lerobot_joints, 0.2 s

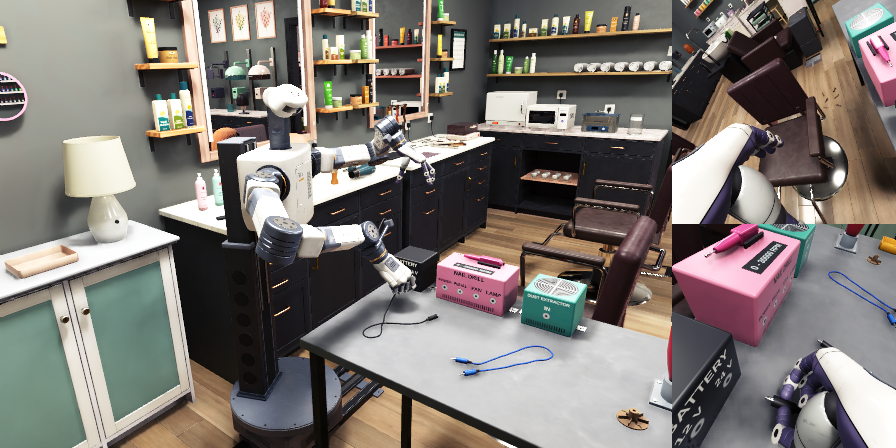R joints 78 61 -100 125 41 -60 112, 493 -184 36, 2 43 -90, 90 -40 -17, 1, tips 15 35 106, 19 56 109, 6 45 63, -10 43 56, -22 42 51. L joints 85 53 -56 126 69 -102 63, 485 200 282, 0 0 -100, -100 0 0, 96, tips 15 12 123, 21 -106 124, 4 -106 125, -13 -107 122, -28 -104 102. Torso joints 662. Camera 663 -1484 693, -26 91 -32, 96 26 -3
{"right_j1.pos": 78.1, "right_j2.pos": 61.5, "right_j3.pos": -100.0, "right_j4.pos": 125.0, "right_j5.pos": 40.7, "right_j6.pos": -59.7, "right_j7.pos": 112.1, "right_grip.pos": 1, "right_thumb_x.pos": 15.4, "right_thumb_y.pos": 34.5, "right_thumb_z.pos": 106.1, "right_index_x.pos": 19.5, "right_index_y.pos": 55.5, "right_index_z.pos": 108.9, "right_middle_x.pos": 6.2, "right_middle_y.pos": 44.9, "right_middle_z.pos": 62.9, "right_ring_x.pos": -9.9, "right_ring_y.pos": 43.4, "right_ring_z.pos": 55.8, "right_little_x.pos": -21.9, "right_little_y.pos": 42.1, "right_little_z.pos": 50.7, "left_j1.pos": 84.7, "left_j2.pos": 53.1, "left_j3.pos": -56.3, "left_j4.pos": 125.5, "left_j5.pos": 69.0, "left_j6.pos": -101.8, "left_j7.pos": 62.9, "left_grip.pos": 100, "left_thumb_x.pos": 15.0, "left_thumb_y.pos": 12.0, "left_thumb_z.pos": 123.1, "left_index_x.pos": 21.1, "left_index_y.pos": -105.7, "left_index_z.pos": 124.2, "left_middle_x.pos": 4.0, "left_middle_y.pos": -106.2, "left_middle_z.pos": 125.3, "left_ring_x.pos": -12.6, "left_ring_y.pos": -106.9, "left_ring_z.pos": 121.5, "left_little_x.pos": -28.2, "left_little_y.pos": -104.4, "left_little_z.pos": 102.2, "t1.pos": 662.4}

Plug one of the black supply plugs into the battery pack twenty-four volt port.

{"right_j1.pos": 78.0, "right_j2.pos": 58.4, "right_j3.pos": -99.5, "right_j4.pos": 124.1, "right_j5.pos": 40.5, "right_j6.pos": -62.6, "right_j7.pos": 114.1, "right_grip.pos": 0, "right_thumb_x.pos": 15.5, "right_thumb_y.pos": 41.0, "right_thumb_z.pos": 102.2, "right_index_x.pos": 20.5, "right_index_y.pos": 47.1, "right_index_z.pos": 103.7, "right_middle_x.pos": 6.2, "right_middle_y.pos": 44.9, "right_middle_z.pos": 63.0, "right_ring_x.pos": -10.1, "right_ring_y.pos": 43.7, "right_ring_z.pos": 55.7, "right_little_x.pos": -21.5, "right_little_y.pos": 42.1, "right_little_z.pos": 50.6, "left_j1.pos": 84.7, "left_j2.pos": 53.1, "left_j3.pos": -56.3, "left_j4.pos": 125.4, "left_j5.pos": 69.0, "left_j6.pos": -101.7, "left_j7.pos": 62.8, "left_grip.pos": 100, "left_thumb_x.pos": 15.0, "left_thumb_y.pos": 12.0, "left_thumb_z.pos": 123.1, "left_index_x.pos": 21.1, "left_index_y.pos": -105.7, "left_index_z.pos": 124.2, "left_middle_x.pos": 4.0, "left_middle_y.pos": -106.2, "left_middle_z.pos": 125.3, "left_ring_x.pos": -12.6, "left_ring_y.pos": -106.9, "left_ring_z.pos": 121.5, "left_little_x.pos": -28.2, "left_little_y.pos": -104.4, "left_little_z.pos": 102.2, "t1.pos": 662.4}
